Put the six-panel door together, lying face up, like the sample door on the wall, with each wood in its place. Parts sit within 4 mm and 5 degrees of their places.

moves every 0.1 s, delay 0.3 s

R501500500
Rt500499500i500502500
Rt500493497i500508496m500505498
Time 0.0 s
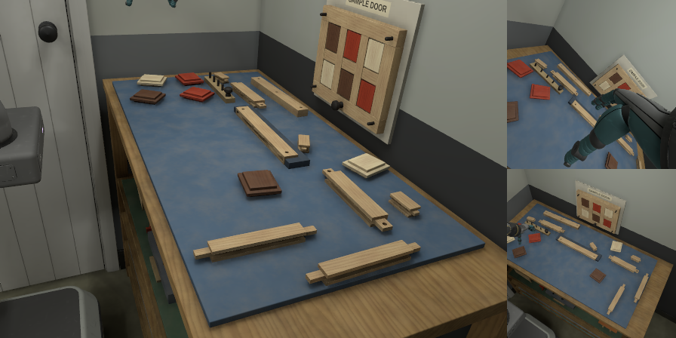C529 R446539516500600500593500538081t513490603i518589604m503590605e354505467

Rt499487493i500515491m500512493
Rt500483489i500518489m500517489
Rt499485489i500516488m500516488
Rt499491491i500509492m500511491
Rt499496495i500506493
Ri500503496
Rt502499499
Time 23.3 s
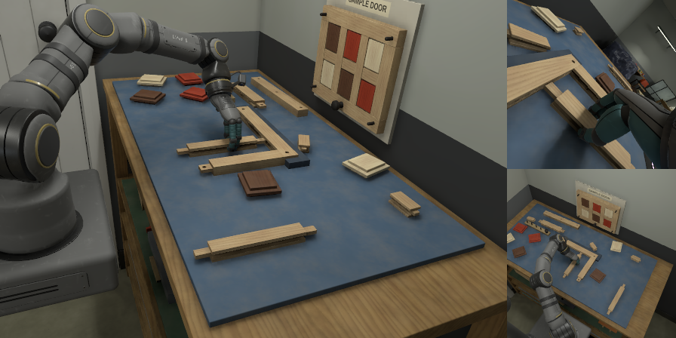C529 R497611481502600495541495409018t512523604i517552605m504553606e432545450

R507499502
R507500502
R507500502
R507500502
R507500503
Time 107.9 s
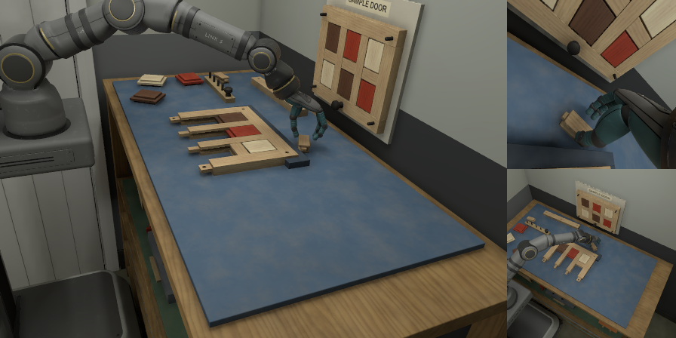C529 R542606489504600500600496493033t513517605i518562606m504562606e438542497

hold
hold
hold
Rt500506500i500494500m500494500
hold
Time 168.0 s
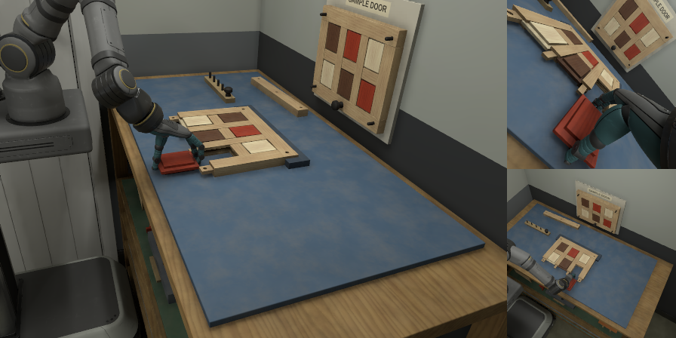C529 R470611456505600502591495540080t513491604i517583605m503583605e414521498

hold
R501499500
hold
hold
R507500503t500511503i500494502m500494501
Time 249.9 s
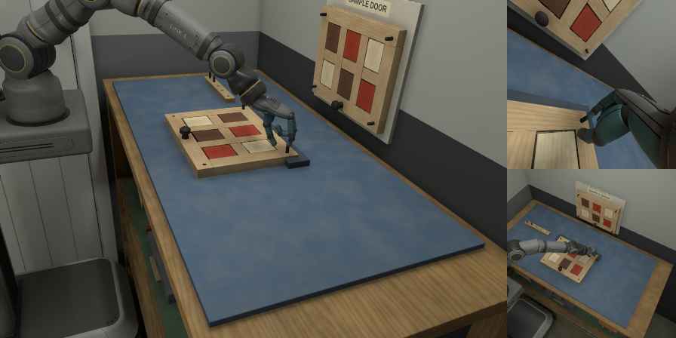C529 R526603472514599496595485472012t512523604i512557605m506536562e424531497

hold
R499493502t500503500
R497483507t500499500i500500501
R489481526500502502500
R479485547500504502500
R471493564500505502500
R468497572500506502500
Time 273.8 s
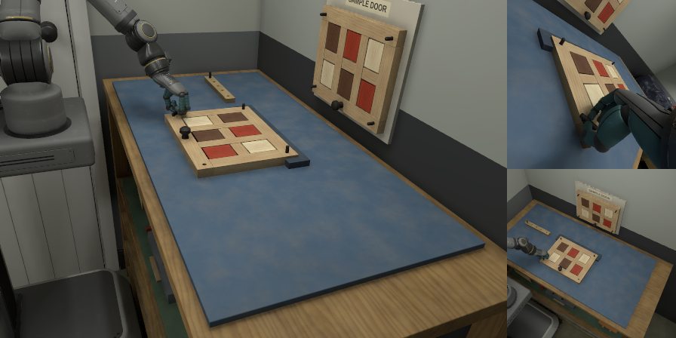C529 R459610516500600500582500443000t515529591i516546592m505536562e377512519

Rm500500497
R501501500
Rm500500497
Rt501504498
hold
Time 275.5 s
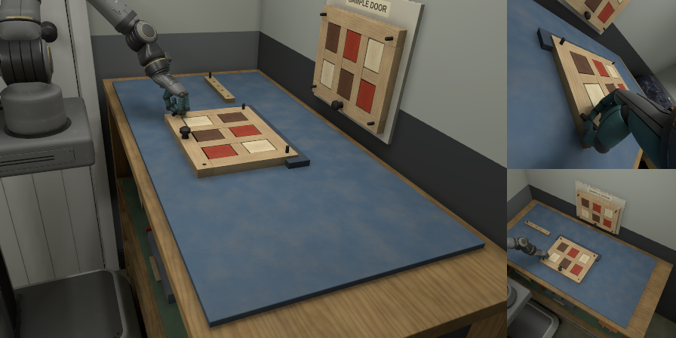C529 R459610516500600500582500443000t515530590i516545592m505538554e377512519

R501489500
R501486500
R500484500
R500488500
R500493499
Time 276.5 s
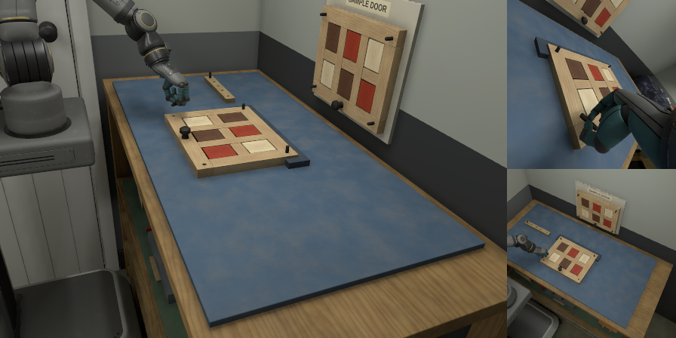C529 R459603516500600500582500443000t515530590i516545592m505538554e375510514

R501482500
R502480499
R506479497502499499500
R511479495503498498500
R516479493504497498500
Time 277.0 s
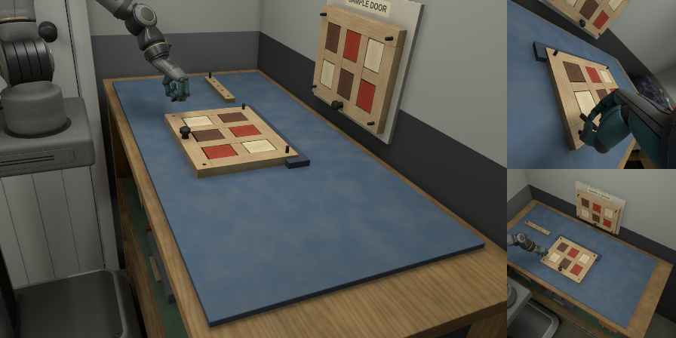C529 R459599516500600500582500443000t515530590i516545592m505538554e373509512

R519480492504496498500
R525486489505495497500
R531492486507493495500
R537497484509492495500t500503499i501496497
R539499483510492495500
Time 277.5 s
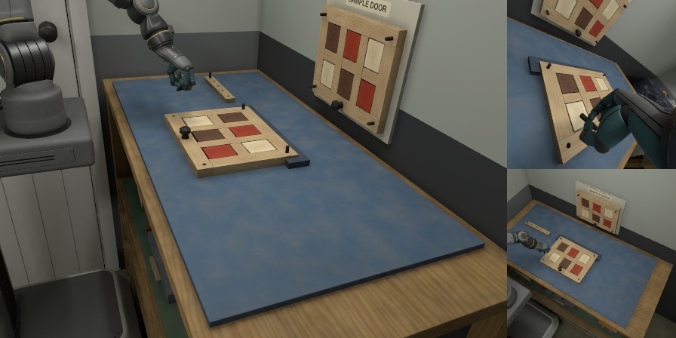C529 R464591514502600504584501445000t515530590i516545592m505538554e372508508

R540500482510492495500
R540500482510491495500
R540500482511491495500
R540501482511491495500
R538501480512490495500e533508453
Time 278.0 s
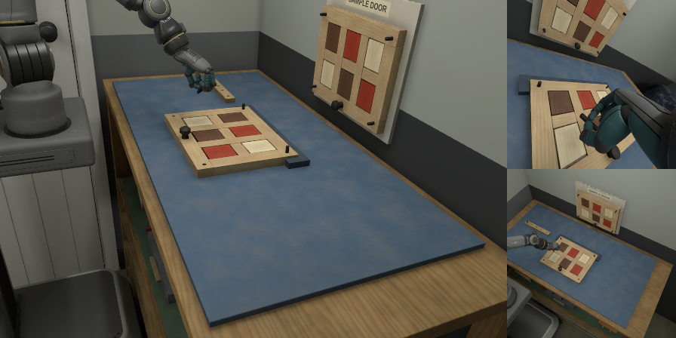C529 R478590508507598516589501455000t515529590i516545592m505538554e381506499

R537502477514489495500
R536501474515489495500
R536501473516488495500
R534500472517488495500
R531500470517487496500
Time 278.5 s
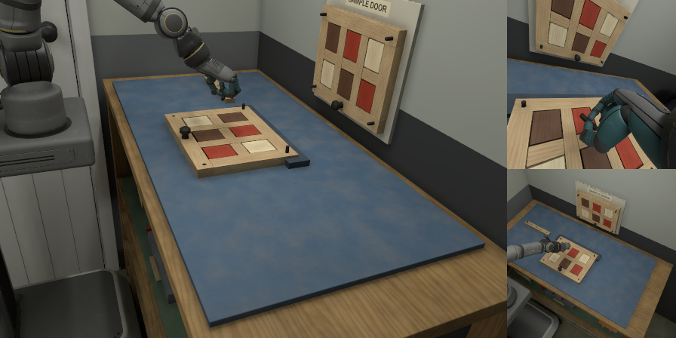C529 R493590500510594534595502468000t515529590i516545592m505538554e395508481

R529500469518487496500
R526500468519486497500
R517502467520486498500
R508503466520486499500
R500503465520486500500
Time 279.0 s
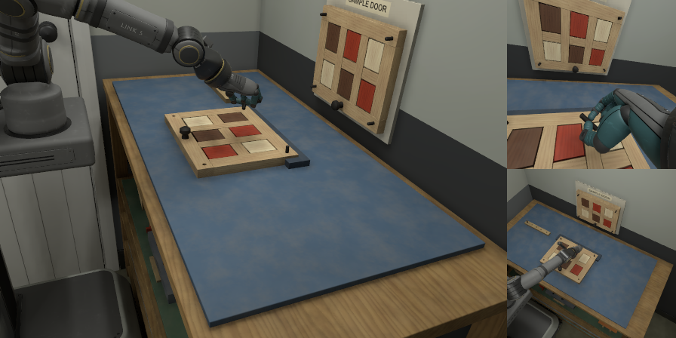C529 R506590489507583555599501485000t515529590i516545592m505538554e403525449

R495503465520485501500e503553482
R489503466519485501500e503538490
R483502467519485502500e503526495
R479502468518486502500e503519497
R477501469518486503500e505513500
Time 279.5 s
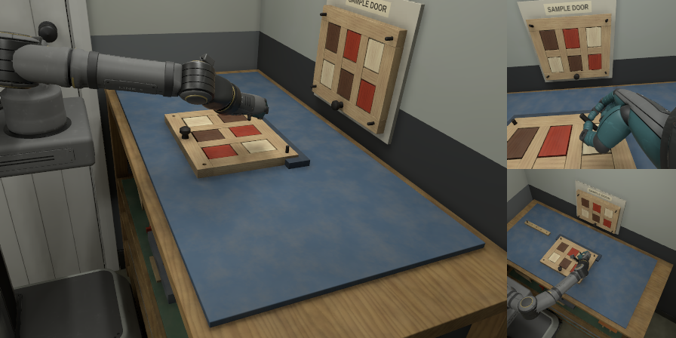C529 R507590476495565576600501505000t515529590i516545592m505538554e405553432

R475501471517487504500e506509501
R474501473515488504500e506504502
R472501474514488505500e506503503
R472502475513489505500e506503503
R476505479511491504500e507503503
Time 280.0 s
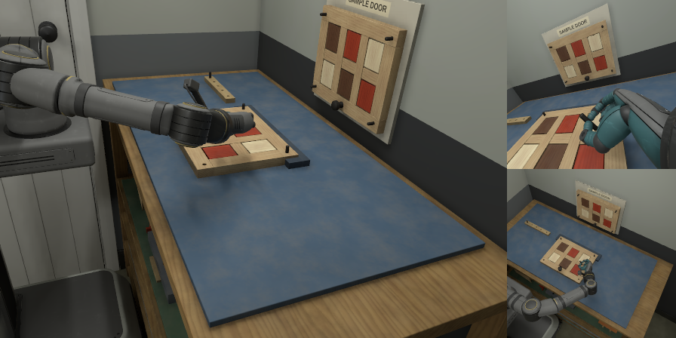C529 R497590464478544587597500524000t515529590i516545592m505538554e406561431

R481508484508493503500e507503503
R486510488507494503500
R488511491505495503500
R492513493504496502500
R495513497
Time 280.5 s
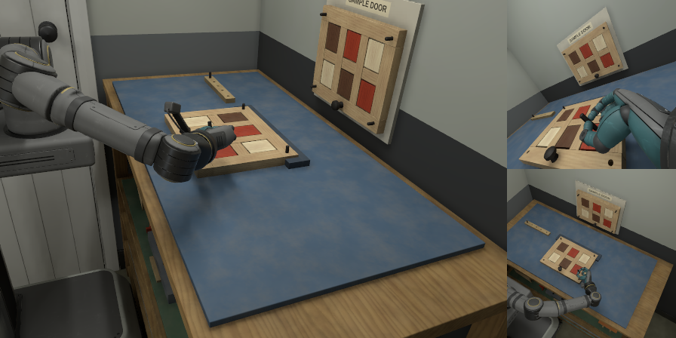C529 R487592455465529589593500536000t515529590i516545592m505538554e408562432

R498514499
R500513501e504505502
R500512501e505501503
R501510501
R500509500
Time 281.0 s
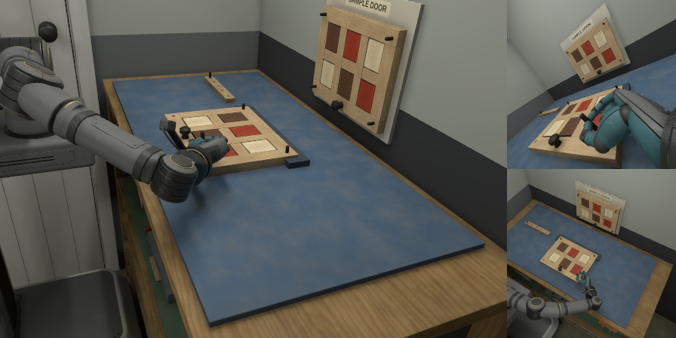C529 R484596453461524589592500540000t515529590i516545592m505538554e410567432

R501507500
hold
R500503501
R500501501
hold
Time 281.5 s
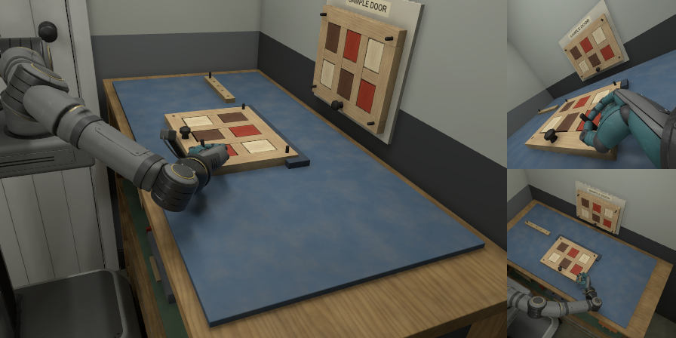C529 R484600453461524589591500540000t515529590i516545592m505538554e412568433

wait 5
R500500501
hold
hold
R500499501
hold
R500500501
R501504502
R501509502
R501510502
R500508501e503501502
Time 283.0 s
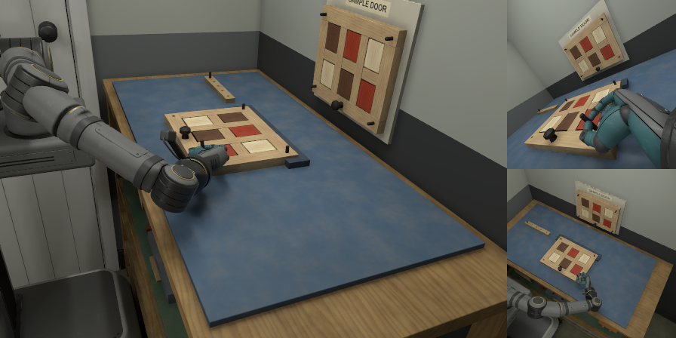C529 R484601454461524589591500540000t515529590i516545592m505538554e412568433

R500506501
R500504501
R500504501
R500504500
R500504500
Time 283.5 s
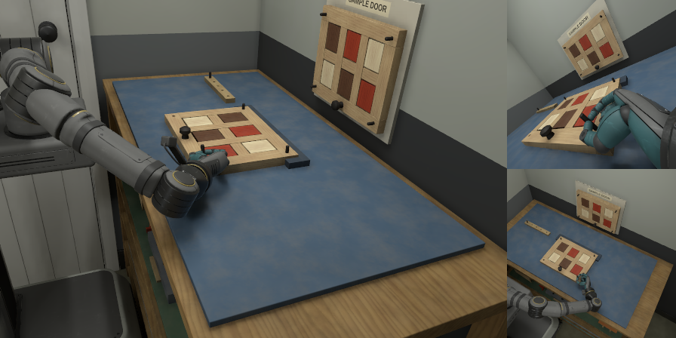C529 R484604454461524589591500540000t515529590i516545592m505538554e413569434

R501504500e503499502
R501503500
R502502499
R502502498
R503501498
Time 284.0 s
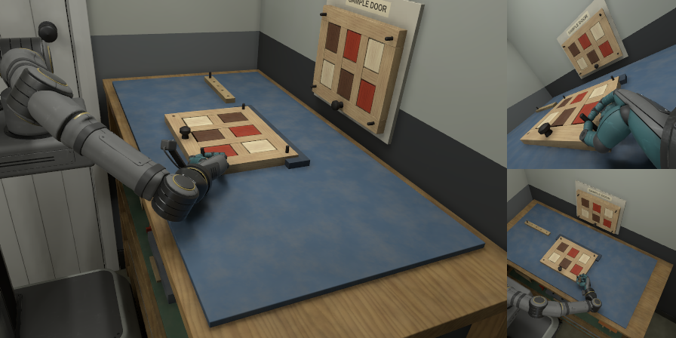C529 R484605454461524589591500540000t515529590i516545592m505538554e413570434

hold
hold
hold
hold
Rt500502500i500498499
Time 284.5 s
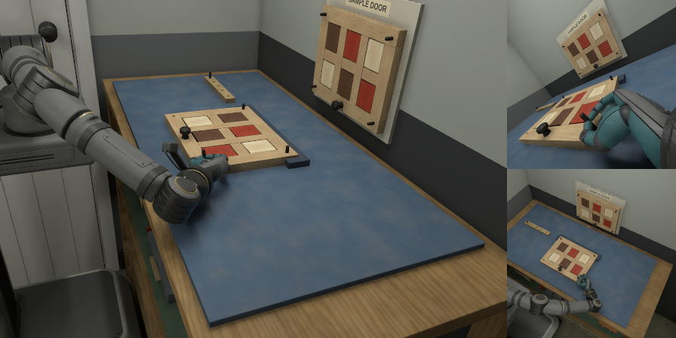C529 R485606453461524589591500540000t515529590i516545592m505538554e415570435

R501500499t499500500i500499500
Rt500499500i500501500
R501500499t500498500i500502500
Rt500497500i500503500
R501499500t500496500i499505500m500500501
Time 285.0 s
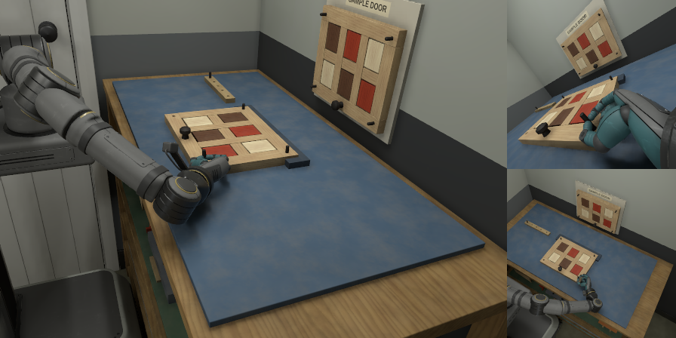C529 R485606453461524589591500540000t515529591i516545592m505538554e416570436

R502499497t499492500i498511500m500499504
R503497494t499491500i498512500m500500505
R504493491t499494500m500500505
R505489490m500500505
R505481491
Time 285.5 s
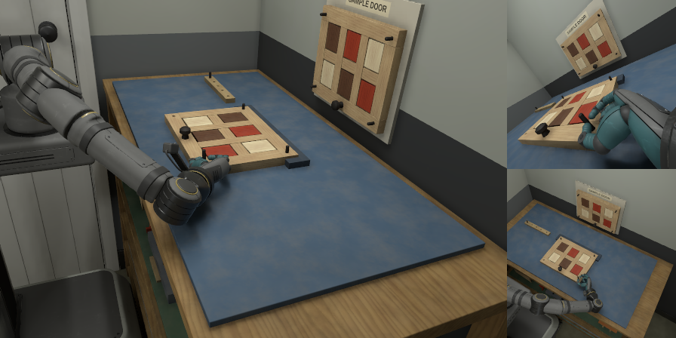C529 R485606452461524589591500540006t515525591i515549592m505538554e417570436

R505475492
R504473493e501498501
R503475494e498498500
R502483496
hold
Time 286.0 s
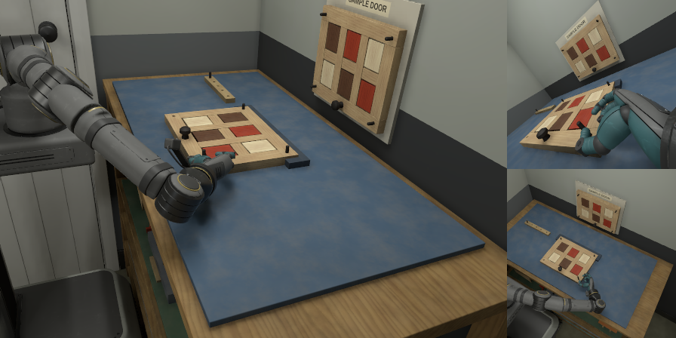C529 R487601448461524589591500540018t514518591i514560592m505537562e420570439

hold
hold
hold
R500497501
R500495501
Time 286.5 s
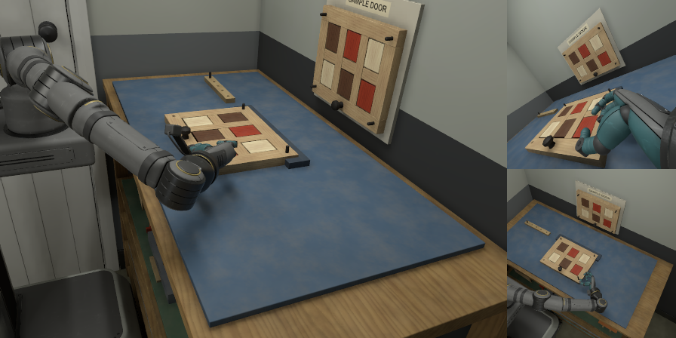C529 R487595447461524589591500540018t514518591i514560592m505537562e421570439

hold
R501496500
hold
hold
R500500501
hold
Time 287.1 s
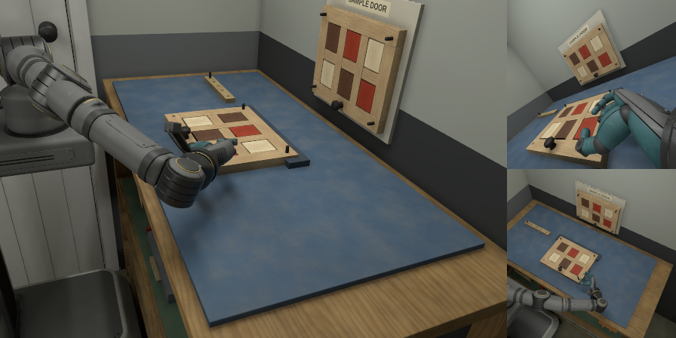C529 R487594447461524589591500540018t514518591i514560592m505537562e420569439

hold
hold
Ri500501501
Rt501495507i499507508
Rt500485513i498518513
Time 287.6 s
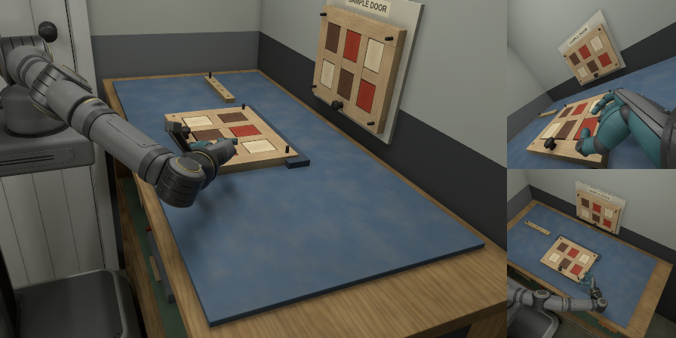C529 R487593447461524589591500540018t514518591i514560592m505537562e420569439

Rt499476512i499523510
Rt499477506i500518504
Ri501511500
Ri501506499
Rt499497499
hold
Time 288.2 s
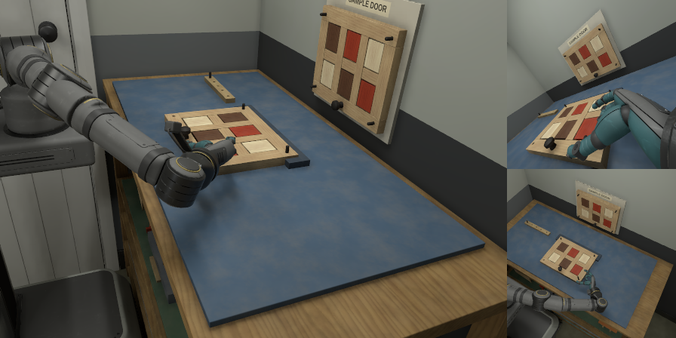C529 R487593447461524589591500540051t513497604i512583605m505537562e420569439

hold
R500499501499500500500t500501501i500498501
R500499501495500498500t500511502i500489502
R499498502490500496500t500516501i499483501
R499498502487500494500t500512501
R499497503485500493500t501508500i500490500
R499498503484500492500i500489500e484474494
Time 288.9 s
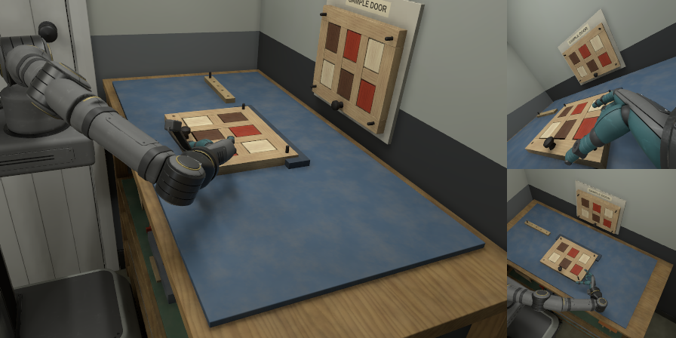C529 R487593447461526588591500540054t512494604i513583605m505537562e420568439

R498497504484500492500t500501498i500487500
R498497503484500492500t499506499i500489500
R498497503484500492500t499509500i500495500
R499498504484500493500t500510500i500497500
R498498504484500493500t500511500
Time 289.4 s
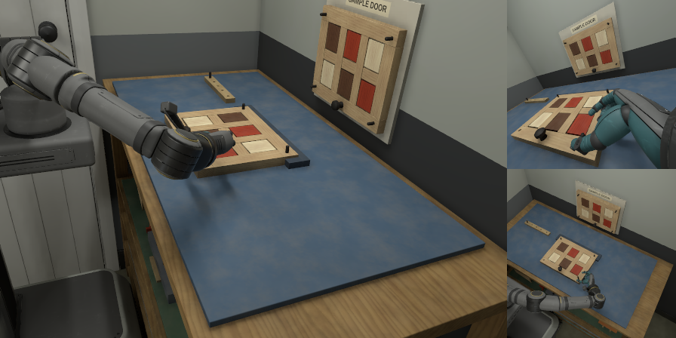C529 R487593448464545582592500540033t513505605i512564605m505537562e415558436

R498498504484500492500t501502499i501495499e483477499
R498498504484500492500t500501500i500499500e482479499
R499498504484500492500t500501500e483479501
R499498504484500493500t500506499i500497499m500500499e485477504
R499498504484500493500t500502500i500501500m500500501e486476507
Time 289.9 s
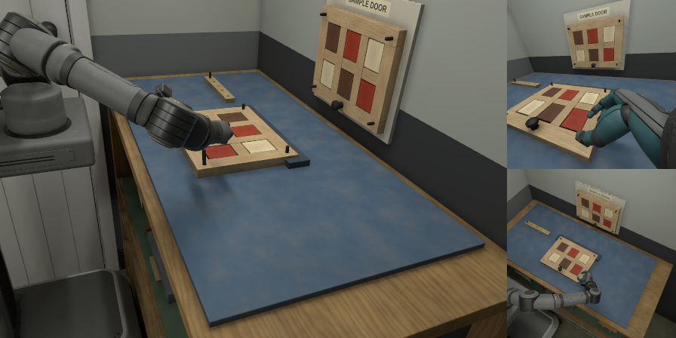C529 R486593448469565569592500540017t513518605i513558605m505537562e409548436

R498498504485500493500t500502500e486476508
R498498504484500492500m500500501
R498498504484500492500
R498498504484500492500
R498499504484500493500
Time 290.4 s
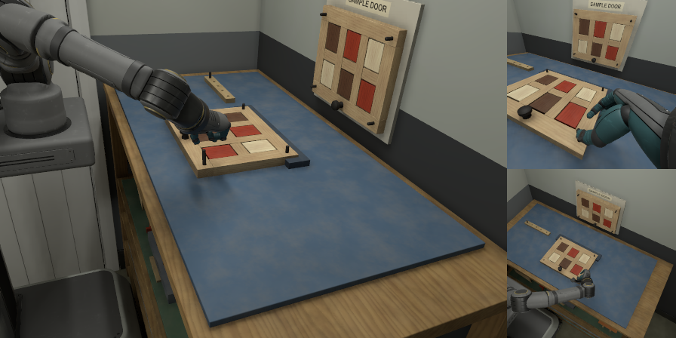C529 R486593449477583551592500540015t513520604i513558605m505537563e403539438

R498499505484500493500
R498499505485500493500
R498499505485500492500
R498499504484500492500
R498499505484500492500
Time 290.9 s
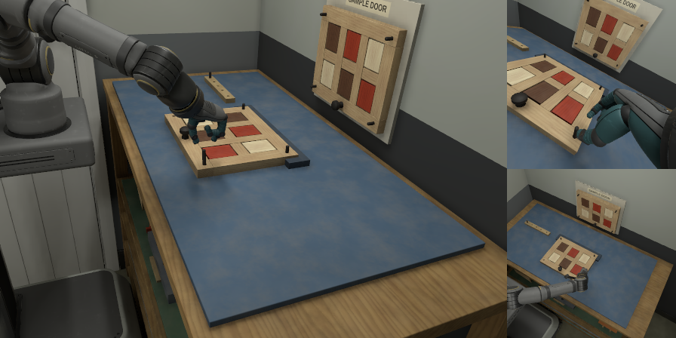C529 R485593450486594531592500540015t513520604i513558605m505537563e397530442

R498499504484500493500
R499500504486500493500
R499500503487500494500
R499500503
hold
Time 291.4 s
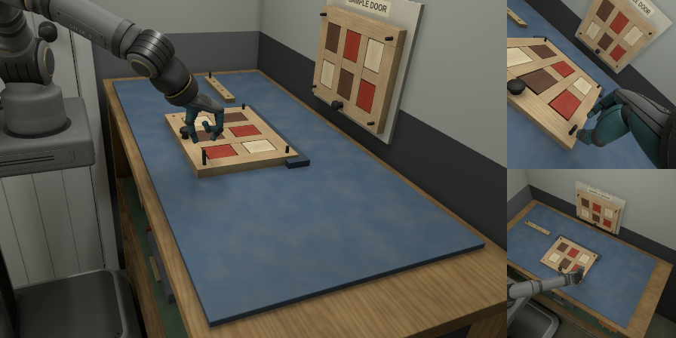C529 R485593451495599512592500540015t513520604i513558605m505537563e392522449

hold
hold
hold
R501500500500508500500
R501500500500518500500
R501500501500530500500
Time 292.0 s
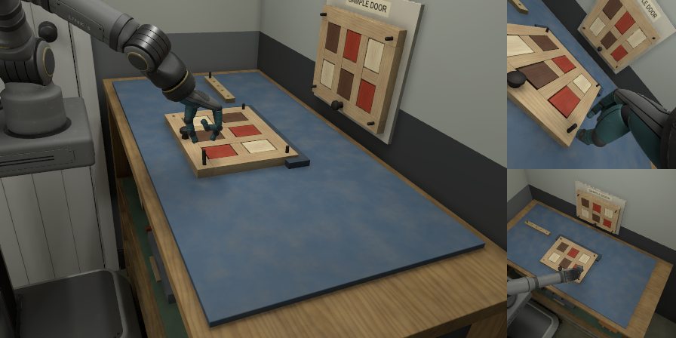C529 R485593451500600500592500540015t513520604i513558605m505537563e390518453

R500500501499538500500
R500500501499543500500
R500500500499545500500
R501498500500544500500
R501497501500543499500
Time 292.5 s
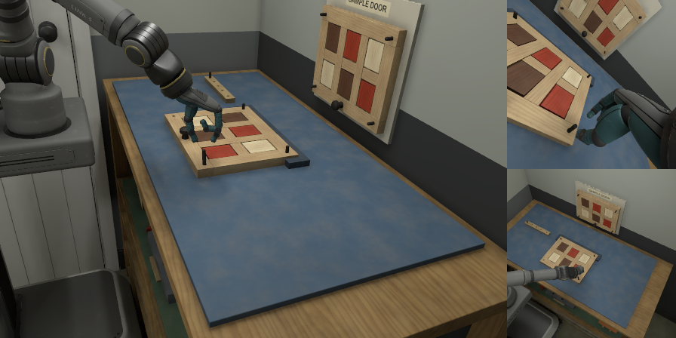C529 R485593452499600500600501509015t513520604i513558605m505537563e390513461

R501497501500542499500
R501497500499541499500
R502498499499535499500
R502498498499527498500e506502496
R502499498499517498500
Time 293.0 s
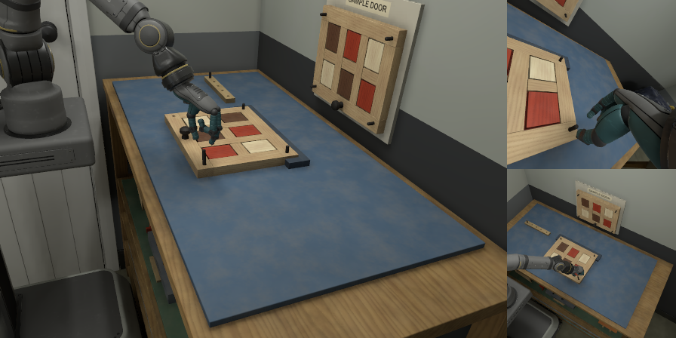C529 R484593452498600501588502452015t513520604i513558605m505537563e394508479

R501499499
hold
hold
hold
hold
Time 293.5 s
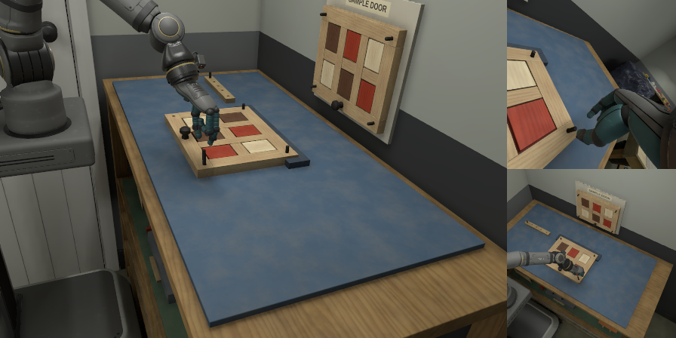C529 R485593451500600500570500428015t513520604i513558605m505537563e396509478

R495498505497500497500t500501500
R491497510494500494500t500505499i500496499m500500499
R488503512492500492500t500502500i500499500
R490511511493500493500t500503500i500498500e493498506
R493516507495500495500t500505499i500495499m500500498e500501497
R497516504t500501500i500499500m500500501
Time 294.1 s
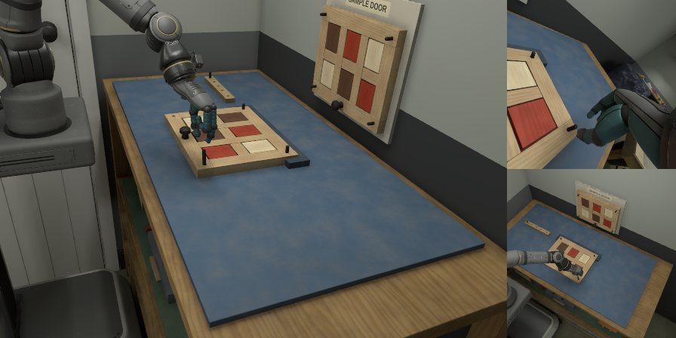C529 R483592453504600496569494428012t513522604i513556605m505537562e395508480

R499511502t500498500i500501500m500500501
hold
hold
hold
hold
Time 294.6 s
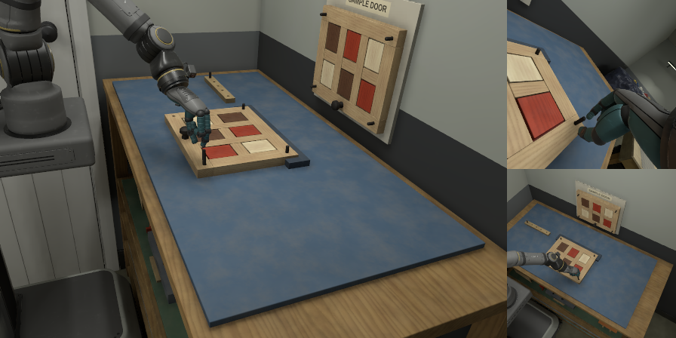C529 R481597455509599490569486429010t513524604i513555605m506537562e394508481

hold
hold
R501500499
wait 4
R501503501
R501505501
R502506500
R502504499e503502491
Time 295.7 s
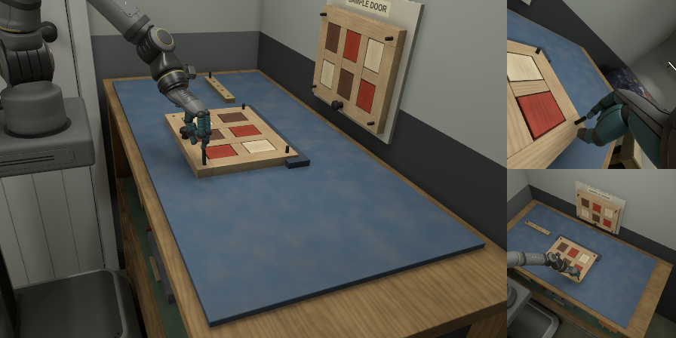C529 R481598455509599490569486429012t513522604i513556605m506537562e394508480

R502503497e502503490
R502504496i500501501e502503489
R502506497e504504489
R502509499e505504488
R501512500e506505487
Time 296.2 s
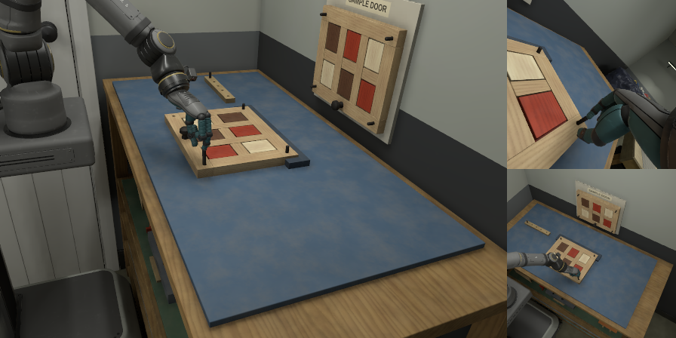C529 R482599455510599490569486429012t513522604i513556605m506537562e395508478

R500514500e507506486
R499516500i500499500e507506485
R500516500e508506485
Ri500497500e506505488
R500509500
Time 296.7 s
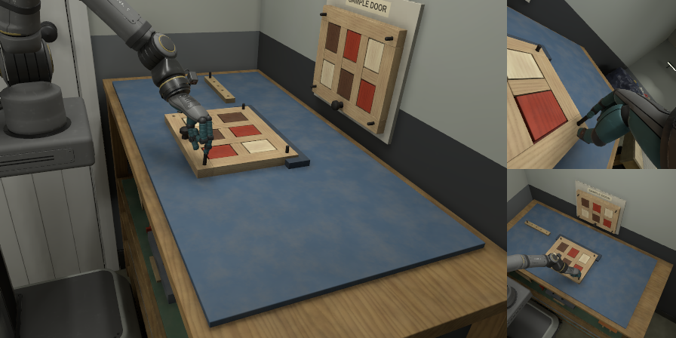C529 R482600454510599489569485429013t513522604i513558605m506537562e396510474

Ri500497500
Ri500497500
Ri500497500
Ri500496500
R500503500i500497500
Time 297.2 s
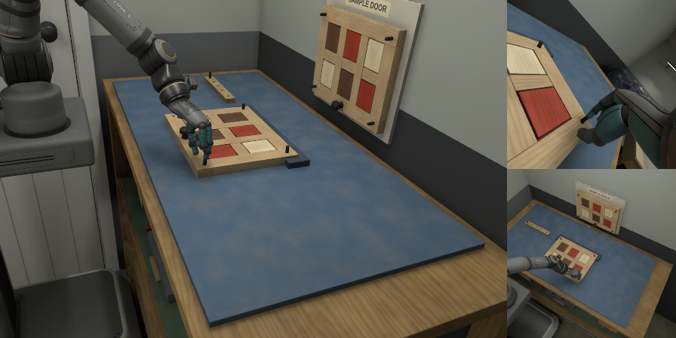C529 R482603454511599489568485429013t513522604i512558605m506537562e398511471

R501495499502500502500
R503492496504500504500
R506493493506500506500i501497500
R508496491507500508500i501500500
R509499491507500508500i500501500
R508500493506500506500i500502500
R505501496
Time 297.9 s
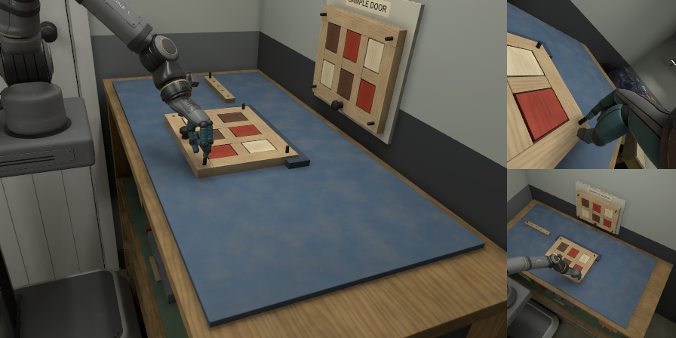C529 R483602454508599491569488428012t513522604i512555605m506537562e397511471

hold
hold
hold
R500508500t500502500i500497500
R500515500t500504500i500494500
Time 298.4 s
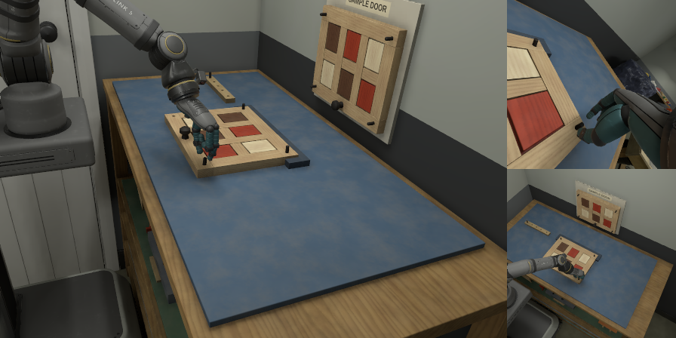C529 R485602451500600500569500428012t513522604i513556606m506537562e398513465

R500515500
Rt499504500i500494500
Rt500503500i501494500
Rt500503500i501494500
Rt500504500i501493499
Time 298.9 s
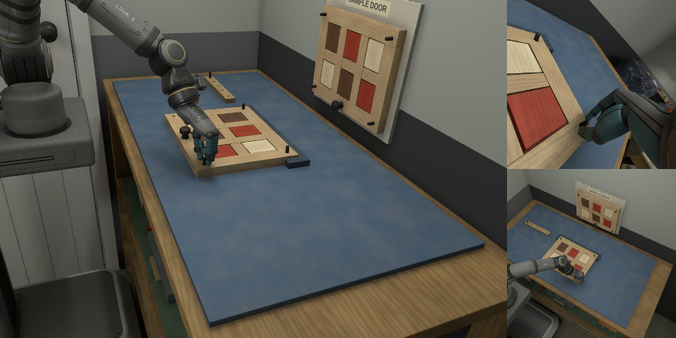C529 R485606451500600500569500428006t513525604i513551606m506537562e400514464

hold
Rt500499500i500497499
Rt501504499i501494498m500500499
Rt501505498i501493498m500500497
hold
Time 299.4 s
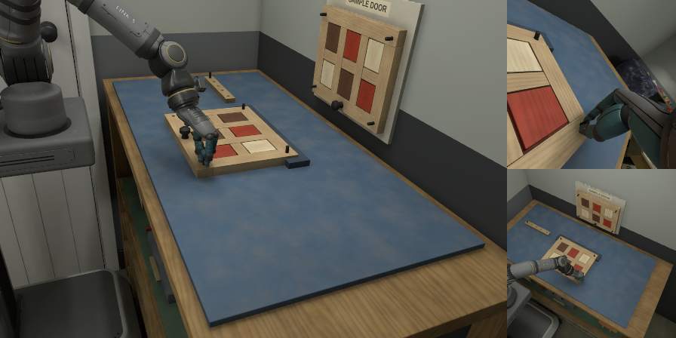C529 R485606451500600500569500428000t513529605i514546606m506537562e400515464

Rm500500497
Rt500505499m500500497
hold
R501499501m500500497
R500498500
R500497500
R500497500
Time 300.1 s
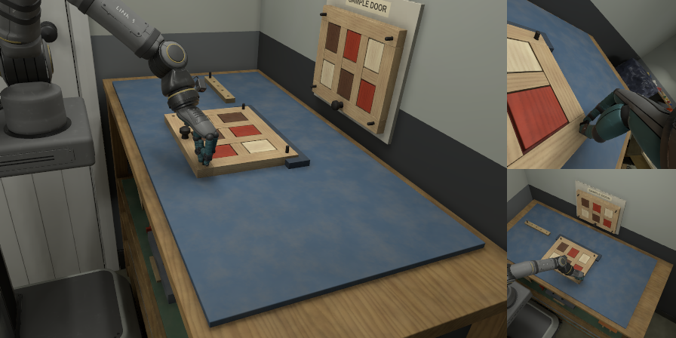C529 R485606451500600500569500428000t513529604i514545606m506537558e400515464

hold
hold
hold
hold
hold
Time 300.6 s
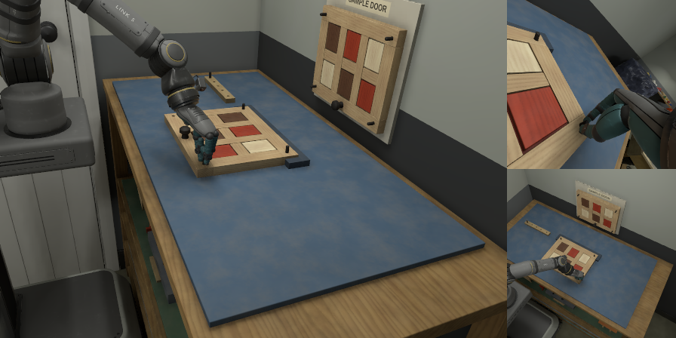C529 R485605451500600500569500428000t513529604i514545606m506537556e400514464

R501500500
R501501500
hold
R500501501
Rt501504499i501496499
Rm500500501
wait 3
